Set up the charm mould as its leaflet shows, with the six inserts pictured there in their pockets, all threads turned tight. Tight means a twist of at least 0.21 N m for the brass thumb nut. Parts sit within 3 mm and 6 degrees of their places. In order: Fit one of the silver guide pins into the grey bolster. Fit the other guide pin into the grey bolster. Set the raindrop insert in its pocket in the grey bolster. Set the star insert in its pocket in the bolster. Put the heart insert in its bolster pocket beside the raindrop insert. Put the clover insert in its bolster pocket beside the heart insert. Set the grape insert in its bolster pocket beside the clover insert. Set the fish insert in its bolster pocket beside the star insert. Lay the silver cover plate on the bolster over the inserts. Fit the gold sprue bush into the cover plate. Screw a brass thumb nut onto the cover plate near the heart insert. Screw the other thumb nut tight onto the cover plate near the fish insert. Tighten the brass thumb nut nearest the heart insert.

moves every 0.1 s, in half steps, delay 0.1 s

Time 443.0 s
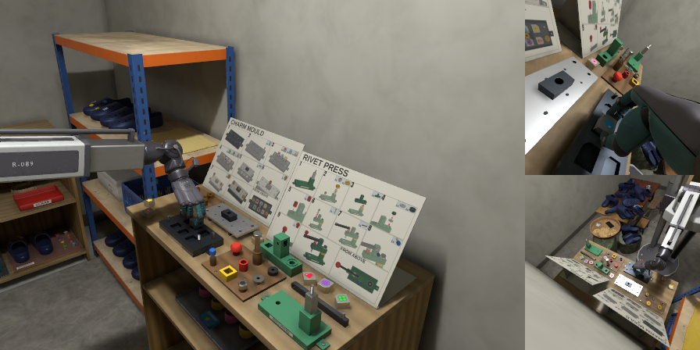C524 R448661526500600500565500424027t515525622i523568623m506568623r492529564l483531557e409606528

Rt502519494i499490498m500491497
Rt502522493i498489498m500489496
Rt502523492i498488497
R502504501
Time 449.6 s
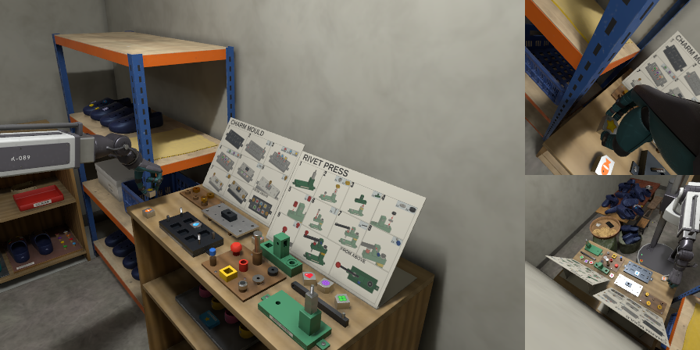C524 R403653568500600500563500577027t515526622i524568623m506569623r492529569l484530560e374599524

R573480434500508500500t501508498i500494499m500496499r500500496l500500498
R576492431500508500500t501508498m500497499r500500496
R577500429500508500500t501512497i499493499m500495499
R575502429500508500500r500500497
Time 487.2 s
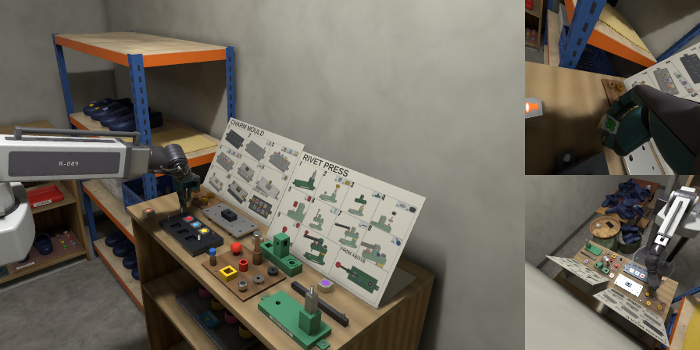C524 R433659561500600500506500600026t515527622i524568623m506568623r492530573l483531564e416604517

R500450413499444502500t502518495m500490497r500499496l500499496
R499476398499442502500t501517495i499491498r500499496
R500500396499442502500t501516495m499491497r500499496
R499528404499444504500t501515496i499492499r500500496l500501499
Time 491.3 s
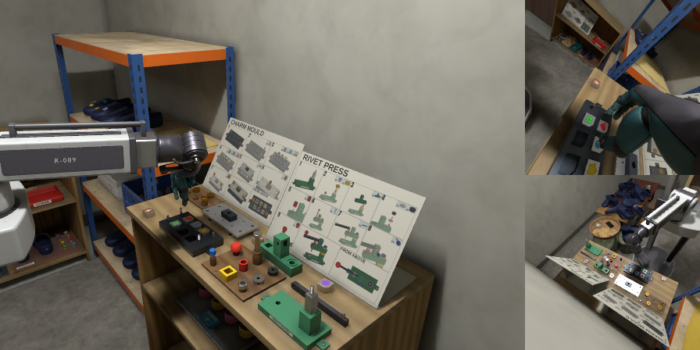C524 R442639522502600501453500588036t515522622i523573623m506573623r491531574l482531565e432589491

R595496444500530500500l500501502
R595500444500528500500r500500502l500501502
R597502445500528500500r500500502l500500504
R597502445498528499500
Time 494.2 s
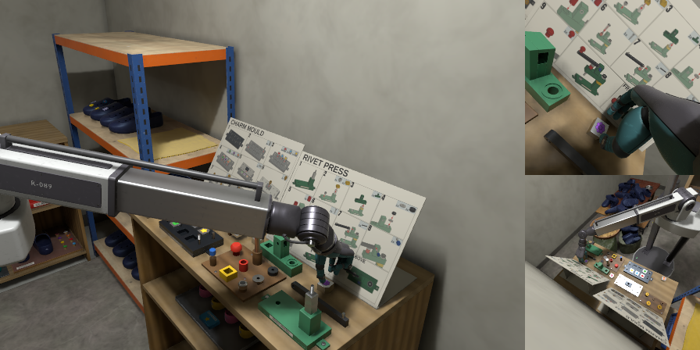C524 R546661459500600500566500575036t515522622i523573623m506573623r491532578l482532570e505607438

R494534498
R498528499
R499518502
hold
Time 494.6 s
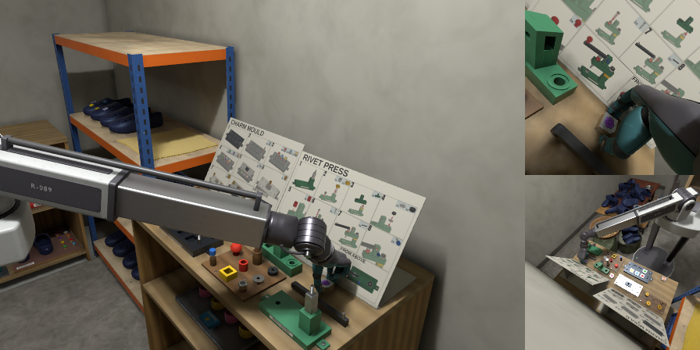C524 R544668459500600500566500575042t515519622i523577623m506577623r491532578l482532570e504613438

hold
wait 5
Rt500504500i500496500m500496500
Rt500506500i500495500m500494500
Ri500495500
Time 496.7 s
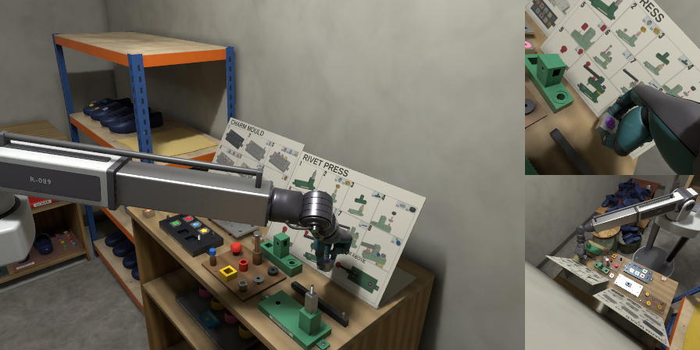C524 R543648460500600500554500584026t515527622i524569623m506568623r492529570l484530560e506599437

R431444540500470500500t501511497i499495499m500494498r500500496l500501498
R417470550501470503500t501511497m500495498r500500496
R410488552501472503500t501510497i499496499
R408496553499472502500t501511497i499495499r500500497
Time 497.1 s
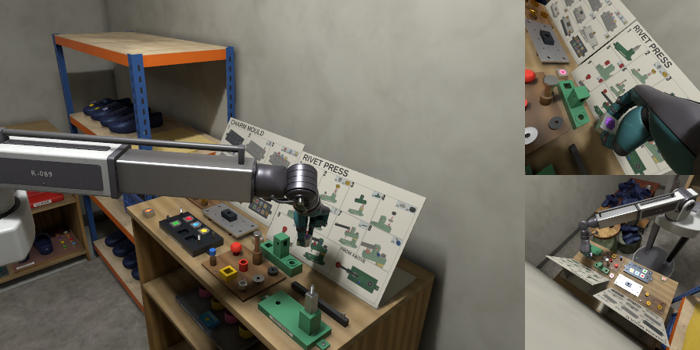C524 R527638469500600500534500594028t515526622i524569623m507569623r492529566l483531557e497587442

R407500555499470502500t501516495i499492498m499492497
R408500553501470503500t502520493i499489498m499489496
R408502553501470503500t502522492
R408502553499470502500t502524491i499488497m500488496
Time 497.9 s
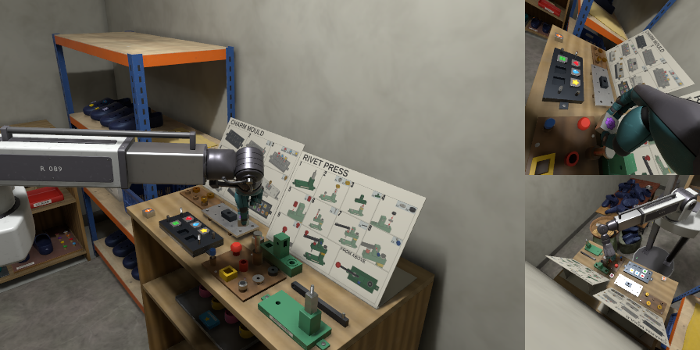C524 R487637492500600500491500600026t514527622i524568622m507569623r492529565l483531557e469587462

R408502553501472503500t503521492i499490498m499489496
R408502553499472502500t503520493
R410500554500470500500t503519494i498491498m499490497
R410502554501470503500t502518494
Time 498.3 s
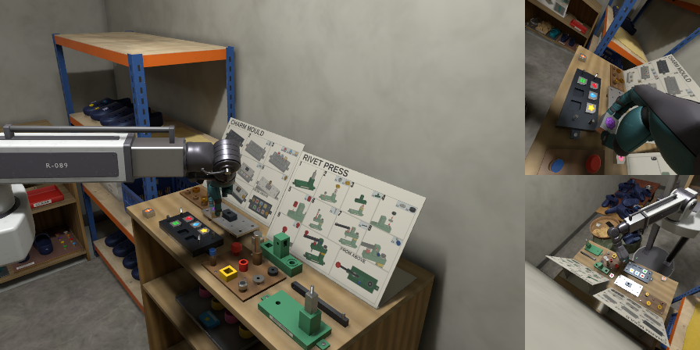C524 R466637504501600499470501595027t515527622i524569623m507569623r492529565l483531557e455587473

R408504553501470503500t502517494m499491497
R413518551501470503500
R421542547499472502500t502517495
R441566537499474502500t502519494i499490498m500490497
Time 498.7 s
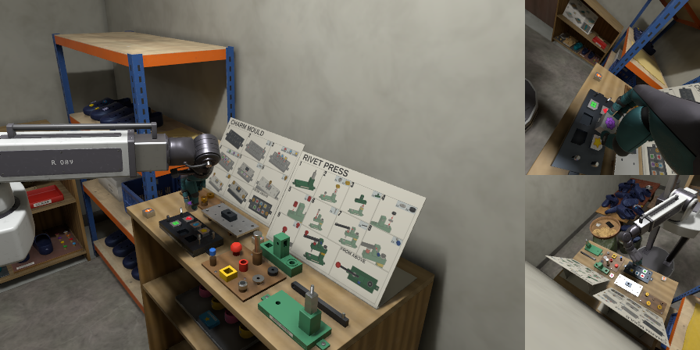C524 R447640515500600500449501586027t515527621i523569623m506569623r492529565l483531557e441588484

R465584522501474503500t502520493i499489498m500489496
R484582509502480501500
R495562502
R500538500t502519494i499490498m499490497
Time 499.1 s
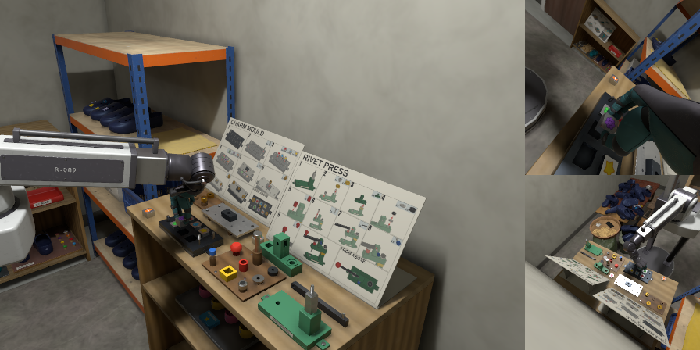C524 R439659520500600500436500577027t515527621i523569623m506568623r492529565l483531557e437604491

hold
R503502499t502518494i499491498m500491497
Rt501517495
Rt501516495i499492498m500492497
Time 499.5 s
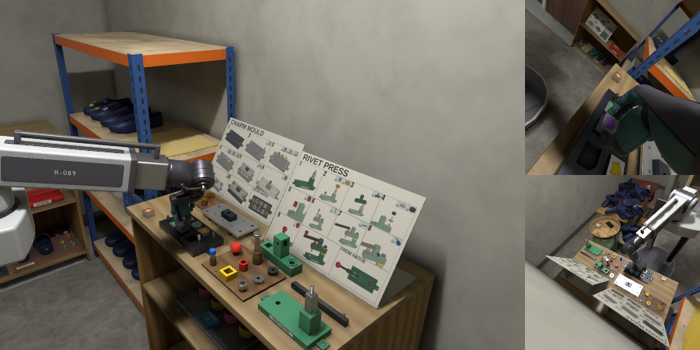C524 R439661519500600500436500577027t515527622i523569623m506568623r492529565l483531557e437605491

hold
hold
Rt502520493i499490498m499490496
Rt502522492i499489498m499489496
Rt502523492
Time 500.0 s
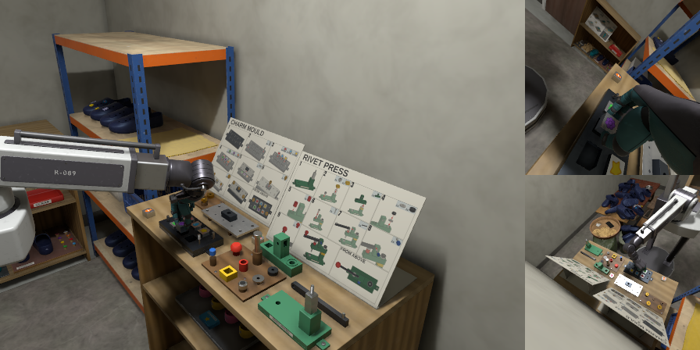C524 R439661519500600500436500577027t515527622i523569623m506568623r492529565l483531557e437605491

Ri499488498m500489496
Rt502522492
Rt502521493i499489498m500490497
Rt502519494i499491498m499491497
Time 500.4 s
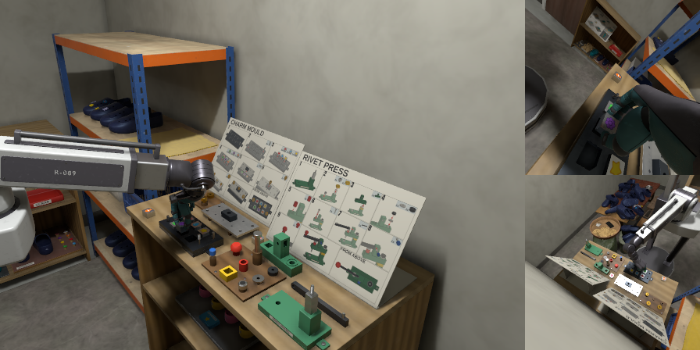C524 R439661519500600500436500577026t515527622i523568623m506568623r492529565l483531557e437605491

R503502499t502516495i499493498m499492497
R503506499499498502500t501514496m500493498
R504512499501496504500t501513496i500493499
R504514499t502518494i499491498m500491497
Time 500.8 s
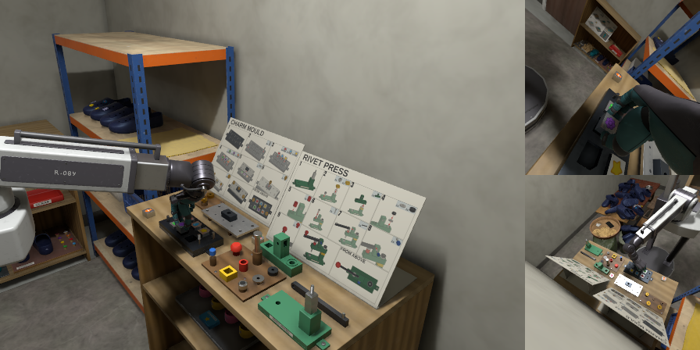C524 R439661519500600500435500576027t515527622i523569623m506569623r492529565l483531557e438606491

R503512499t502520493i499490498m499490496
R500510500t502519494m499490497
R500512500t502520494
Rt502521493i499489498m500489497
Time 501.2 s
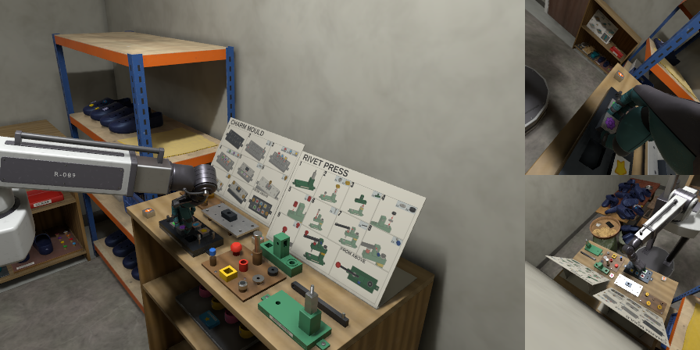C524 R440664519499600500434499576027t515527621i524569623m506569623r492529565l483531557e439608491

Rm500489496
Rt502520493
Rt502518494i499490498m499490497
Rt501513496i499493499m499493498
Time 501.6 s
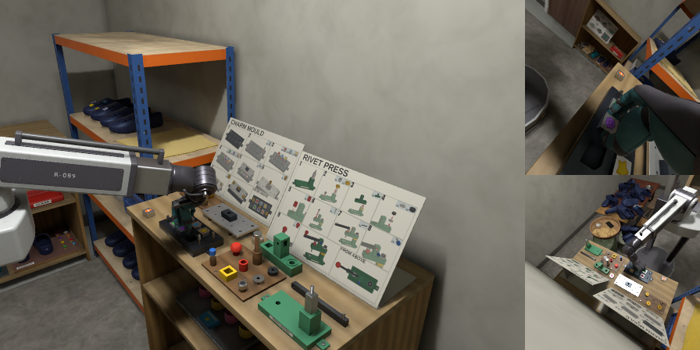C524 R440665519499600500435499576027t515527622i524569623m507569623r492529565l483531557e439609491

Rt500505499i500498500m500498499r500500499
R503500499t500499500i500501500m501500500r500499500l501500500
R503498499m501501500r499500500l500500499
R502494501t500499500r500500499l499500500
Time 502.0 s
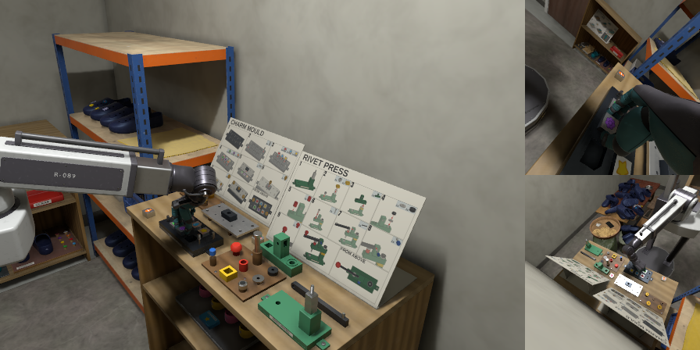C524 R440665519499600500434499576029t515526622i524570623m506570623r492528565l483531556e439609491

R502480501i500501500m500501500l500500501
R504464501t500498500i500503500m500503500l500500501
R517448506i500502500r500500503l500500502
R532436511t500498500l500499506
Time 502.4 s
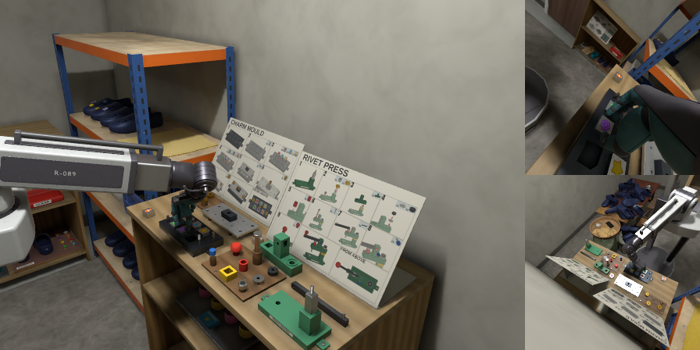C524 R440659519499600500434499576033t515524622i524572623m507572623r492528565l483531556e440603492

R543430517m499500500r499502507l500501510
R549428519r499501506l500500506
R552430520l500500505
R552432520r500501503l500500505
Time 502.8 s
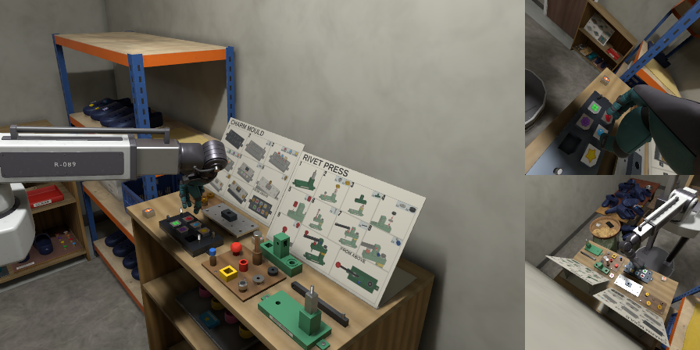C524 R448645522499600500434499575035t515523622i524573623m506573623r492530572l482531564e447593494

R547442518r500501503
R535454514r500501503
R520474509r500501502l500501502
hold
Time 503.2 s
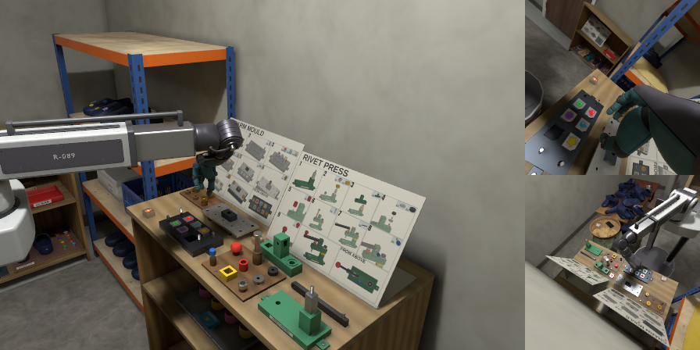C524 R457632526498600500434499575035t515523622i524573623m506573623r491531577l482531568e456582498

R502500501
Rl500501501
B499500500
B491503500
B477507500
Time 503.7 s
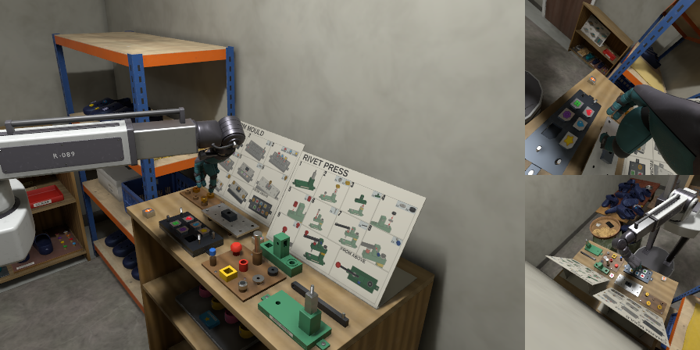C524 R458631527499600500434499575035t515523622i524573623m506573623r491531578l481532570e457582498

B463510500
B456512500
B456512500
B463510500
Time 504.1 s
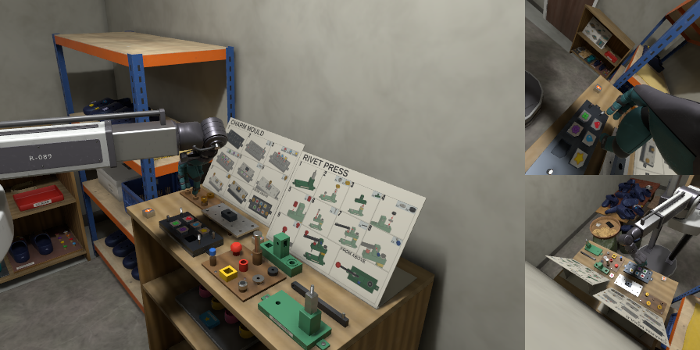C524 R444631522498600500434499575035t515523622i524573623m506573623r491531578l481532570e442581494

B477507500
hold
hold
hold
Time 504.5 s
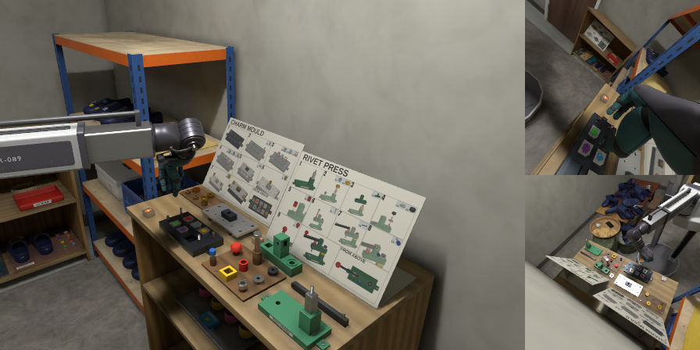C524 R433631519499600500434499575035t515523622i524573623m506573623r491531578l481532570e432582491

hold
hold
hold
hold
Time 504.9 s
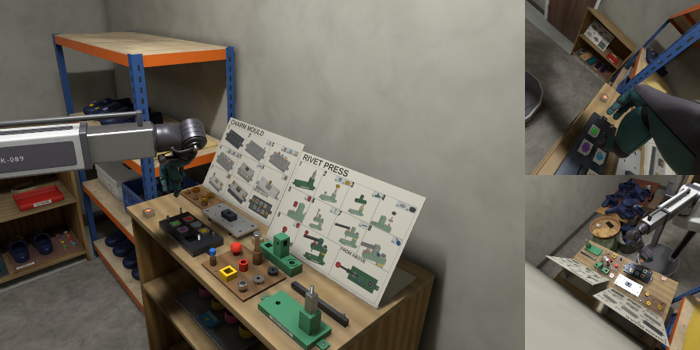C524 R433631519499600500434499575035t515523622i524573623m506573623r491531578l481532570e432582491

R483500519t500497500i500502500m500502500
R463500540500498500500t500496500i500504500m500504500
R446500558
R437500567500496500500
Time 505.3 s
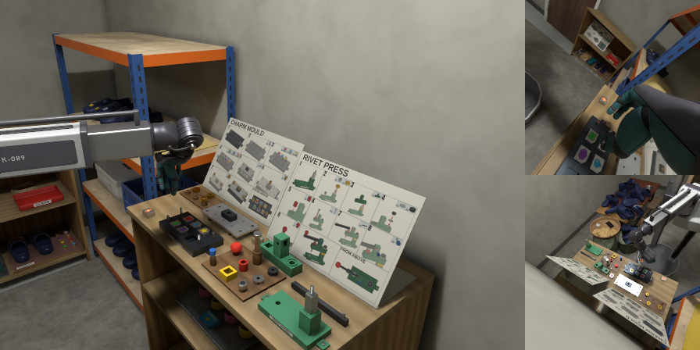C524 R428631525499600500434499575040t515520622i524575623m506576623r491531578l481532570e425581497

R431500572500496500500
R430502573500496500500
R431510572502496501500
R434524568503496499500
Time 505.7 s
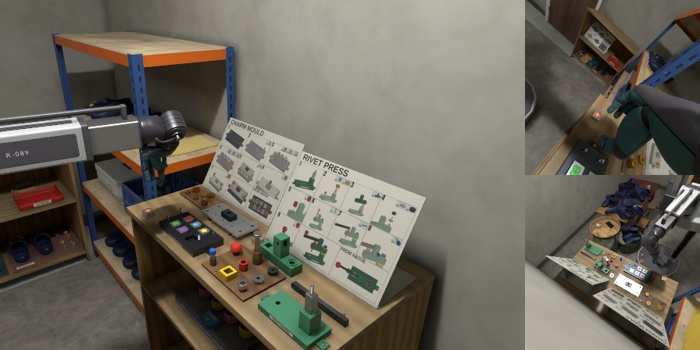C524 R414631539499600499432500573043t515519622i524577623m506577623r491531578l481532570e415581508

R447550556
R462574542502496501500
R480590523502496501500
R493594508502496501500
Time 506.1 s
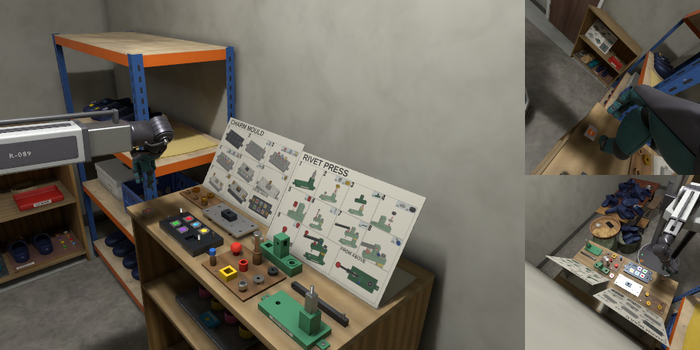C524 R402642551500600499430500571043t515519622i524577623m506577623r491531578l481532570e405590518

R500578500
R503558499
R503532499
hold
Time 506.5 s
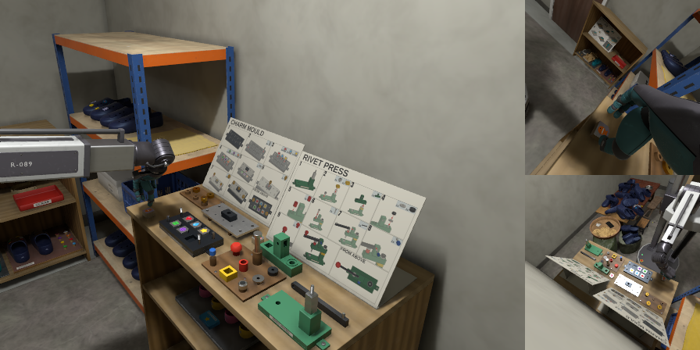C524 R401659553499600500428499570043t515519622i524577623m506577623r491531578l481532570e405605520

hold
hold
hold
R506516502
R509532505
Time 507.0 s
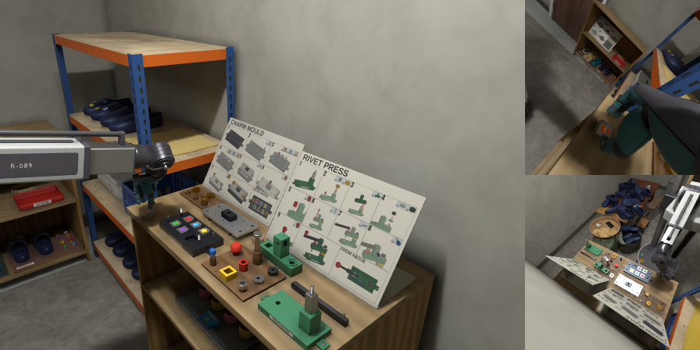C524 R401660553500600500428499570043t515519622i524577623m506577623r491531578l481532570e405606520

R507536504
R504530501
R503516499
hold
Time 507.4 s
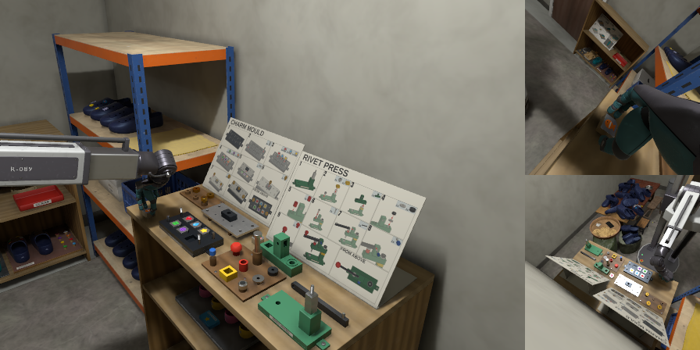C524 R402668554499600500428499570043t515519622i524577623m506577623r491531578l481532570e406612521

hold
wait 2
Rt500504501i500496500m500495500
Rt500506501i500494500m500494500
Rt500506500i500494500m500494500
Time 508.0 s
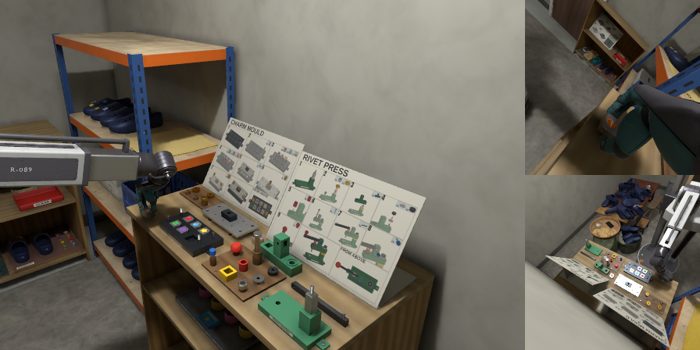C524 R402668553500600500428500570038t515521622i524574623m506574623r491531578l481532570e406612521

Rt500506500i500494500m500495500
Rt501508498i499495500m500495499r500500499l501500500
Rt502518494i499491498m500491496r500499496l501500497
Rt503525490i498487497m500487495l502499496
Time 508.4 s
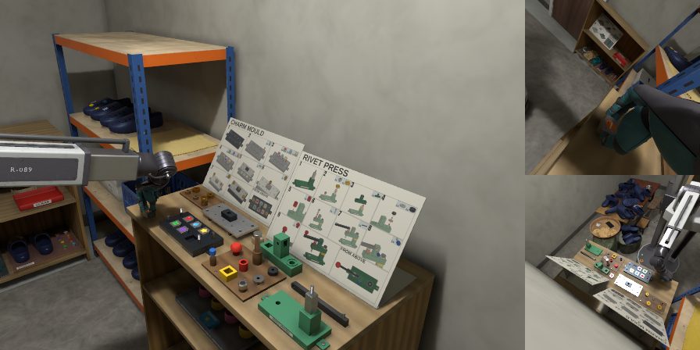C524 R402668553500600500428500570028t515526622i524569623m506569623r491531578l482532570e406612521

Rt502519493i499490497m500490496r500499496
R501490498t501517494i499490498r500499496l502500496
R503472499500504500500m499491497r500499496l501500496
R511452491500518500500t502520493i499489498m499490497r500499496l501499496
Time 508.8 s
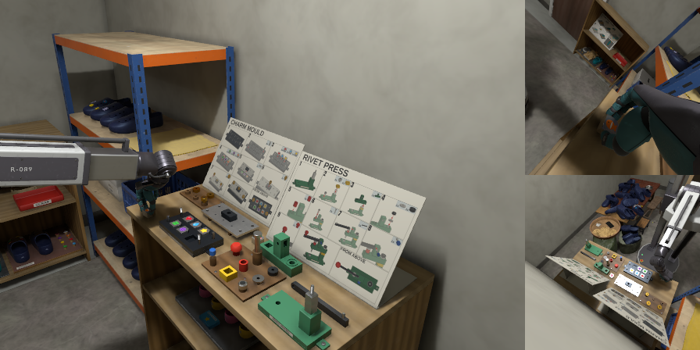C524 R402666553500600500429500570027t515527622i524569623m507569623r492530573l483531564e406611521

R524438481500540500500t502521493r500499496l501499496
R535442466500554500500t502520493r500499496l501500496
R550458452500560500500t502519494i498490498r500499496
R559478444500562500500t502518494r500500496l500500498
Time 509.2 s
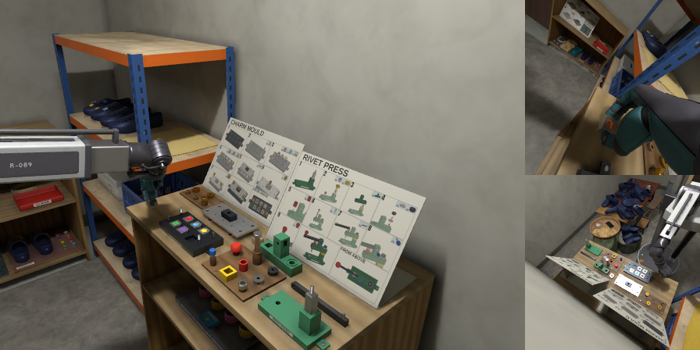C524 R408654548500600500454500589027t515527621i524569623m506569623r492529568l484531559e404601512

R564492442500562500500m500491497r500500496
R565498440501562498500t502517495i499491498l500500499
R565500440499562497500r500500497
R563500439498562499500t502516495
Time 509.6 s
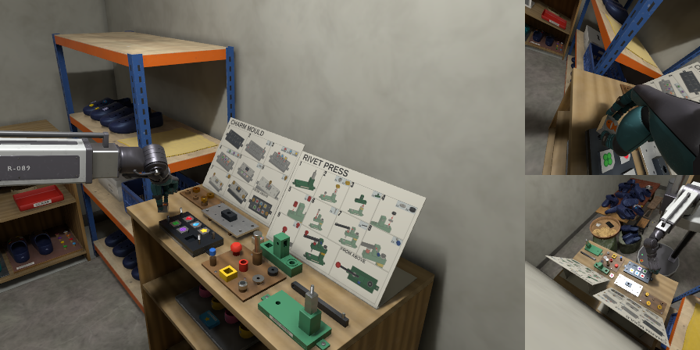C524 R422652535499600501501499600027t515527622i523569623m506569623r492529565l483531557e404599496

R563502439499562497500
R565502440499562497500t502518494
R564502442499562497500
R564508442498562499500
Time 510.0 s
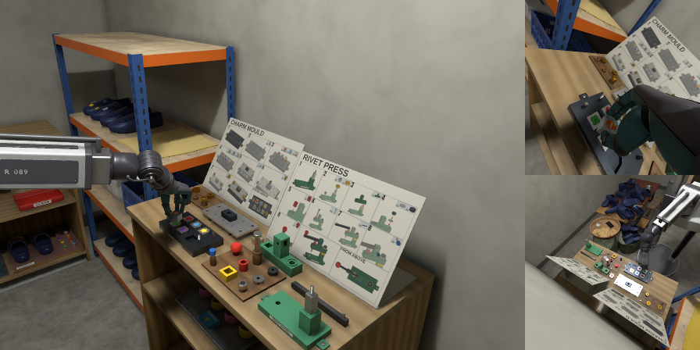C524 R435652521499600501547500589027t515527622i524569623m506569623r492529564l483531556e403598485

R562516443498558499500
R549528456499544497500
R527540477499522497500
R509536492
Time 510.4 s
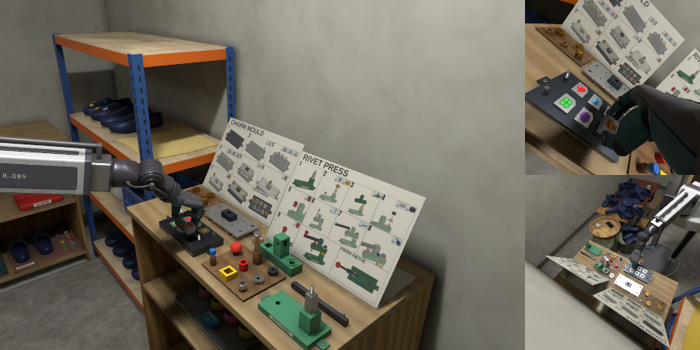C524 R447658510499600501576499565027t515527622i524569623m506569623r492528564l483531556e405603480

R503518499
hold
R502500501498500499500
hold
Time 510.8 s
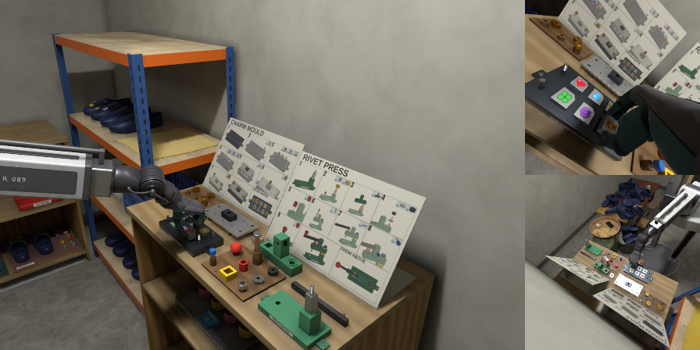C524 R447660510500600501576500565027t515527622i524569623m506569623r492528564l483531556e405605480

hold
R500504500501500498500
R499506502
R501506504501498496500
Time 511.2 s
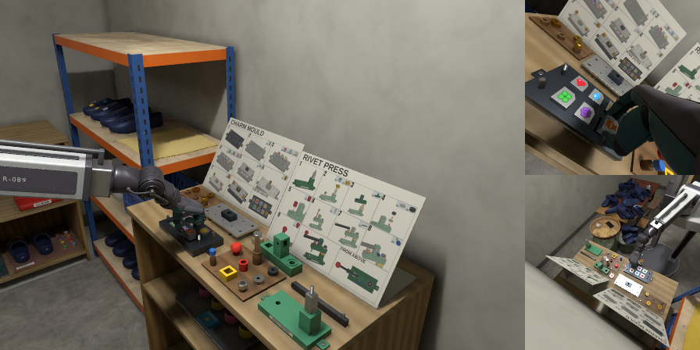C524 R447661510501600501576499565027t515527622i524569623m506569623r492528564l483531556e405605480

R501506503
R499508502503500499500
R500512500
R502514501
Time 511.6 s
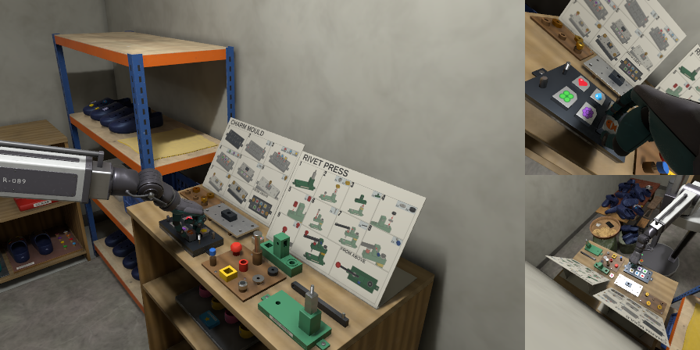C524 R447662511503600502576497565027t515527622i524569623m506569623r492528564l483531556e404607480

R502514501
R502510501
hold
hold
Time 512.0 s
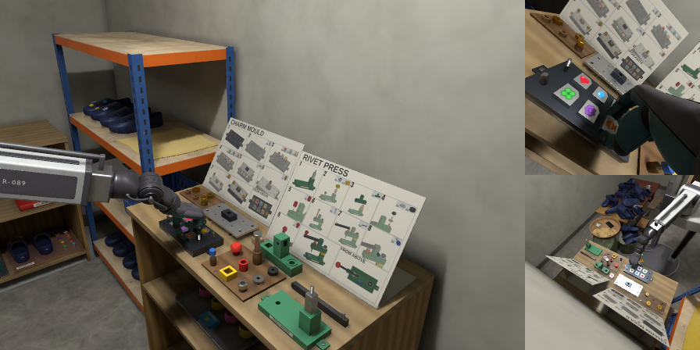C524 R447665511503600502576497565027t515527622i524569623m506569623r492528564l483531556e404609480

Rt500510497i500495499m500495498r500500499
R502500501t500499500i500499500m500499500r500500499
R502498501i500501500m500501500r499500500
R502494501r499500500
R501480498t500500499i500501500m500501500r500500499
R503464503t500499500i500501500m500501500r501500500
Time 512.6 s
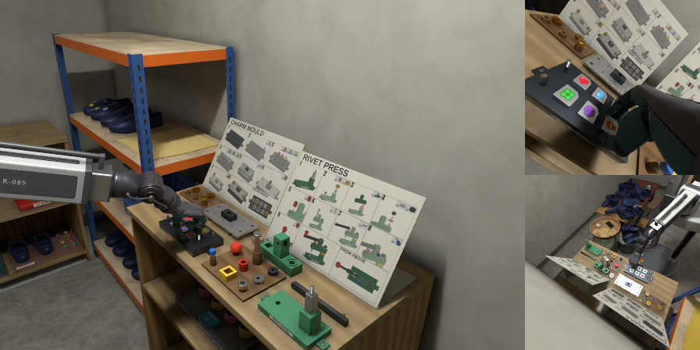C524 R447663511503600502576497565031t515525622i524570623m507570623r492528565l483531556e404608480

R520454522t500498500i500502500m500503500r500500502l500500502
R541456541499502502500r499501505l500499505
R554470559t500498500r499501505l499501507
R561486568499500502500i500501500l500500507
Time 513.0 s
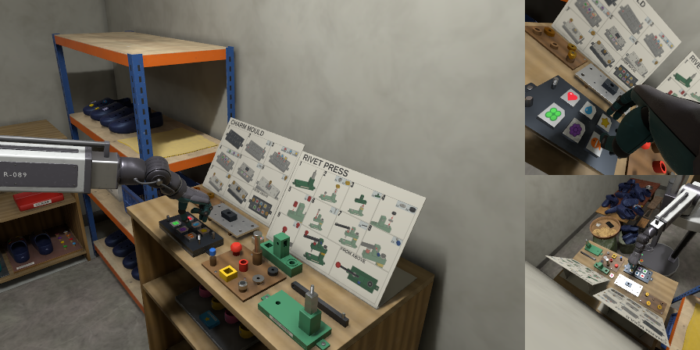C524 R452654517502600502576498564034t515523622i524572623m507573623r492529568l483530560e408601484

R565496571499500502500r500501503l500502508
R565500571499502502500r500501503
R563504568r500501503l500502505
R558506564r500501503
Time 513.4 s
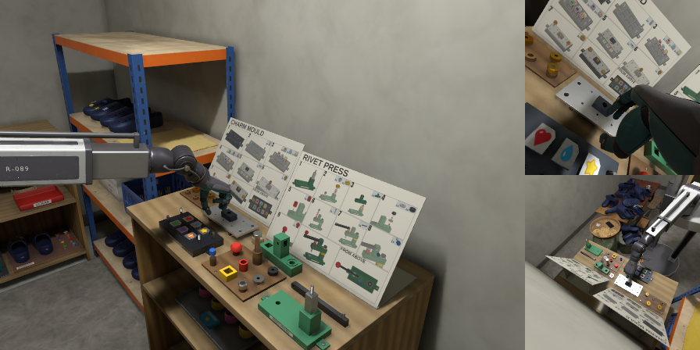C524 R466653533500600500577500564036t515522622i524573623m507573623r492530574l482532567e423600498

R544514549r500501503
R528522531500500500500
R513516513l501500501
hold
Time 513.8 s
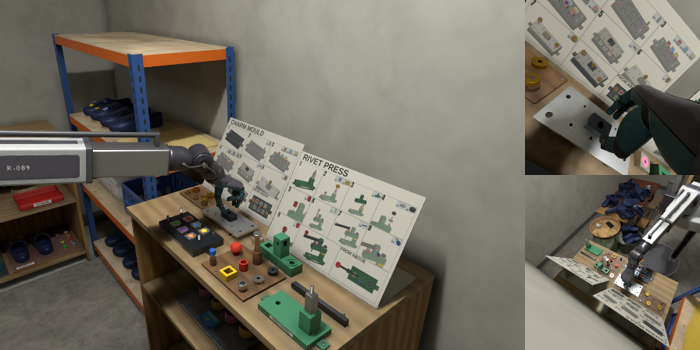C524 R475656542499600500577501564036t515522622i524573623m507573623r492532577l482532570e434602509

hold
hold
hold
R497516503t500498500i500502500m500502500
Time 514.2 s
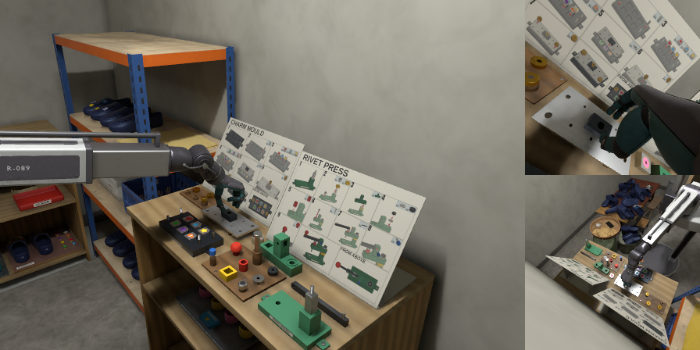C524 R475656542500600500577500564036t515522622i524573623m507573623r492532578l482532570e434603509

R494532504t500497500i500503500m500503500
R497536503
R499528502
R500516500
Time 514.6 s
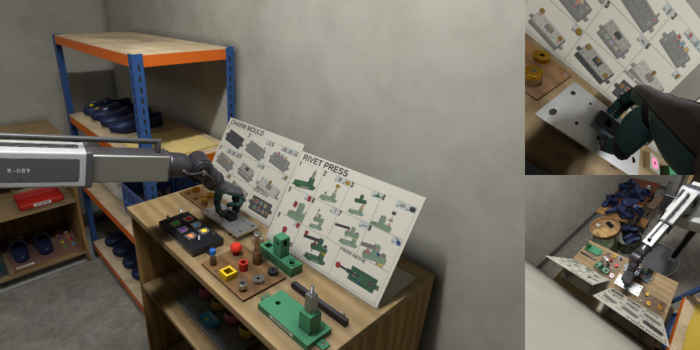C524 R474663543500600500577500564041t515520621i524576623m507576623r492532578l482532570e433607510

hold
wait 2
Rt500504500i500497500m500496500
Rt500507500i500493500m500493500
Rt500510500i500490500m500493500
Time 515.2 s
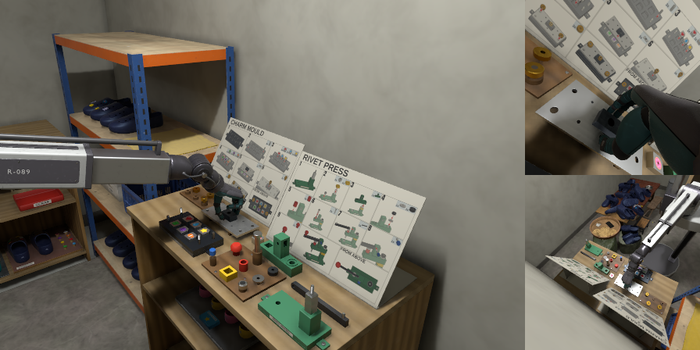C524 R474664543500600500577500564040t515520622i524575623m507575623r492532578l482532570e433609510

Rt500504500i500495500m500495500
Rt500503501i500501500m500500499
Rt501505498i499494499m500496498
Rt502520493i498486497m499488496r500499496l501500497
Rt504531485i497479494m499481493l501499496
